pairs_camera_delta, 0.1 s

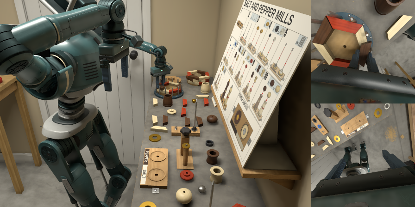R -121 -74 796, 0 89 45, -31 43 -85, 110. L 29 -108 1531, 1 89 45, -89 21 -40, 23. Base. Camera 662, 0 -89 -45

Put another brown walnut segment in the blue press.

L: position x=+0 y=+0 z=+0 grip=+13 | base forward=+0 left=+0 turn_left=+0.0
